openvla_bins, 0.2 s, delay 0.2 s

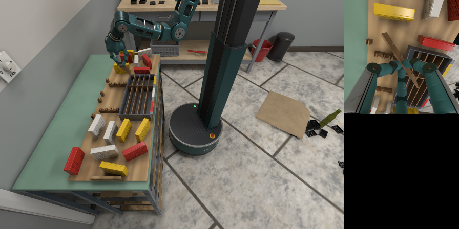R -283 -282 883, 1 59 81, 96 23 -17, 0, tips 0 -7 150, 10 5 151, -6 3 150. Base. Camera 1505, -1 -62 -78

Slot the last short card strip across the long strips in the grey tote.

149 162 105 128 103 94 0 128 128 128 128 128 128 128 128 128 128 128 128
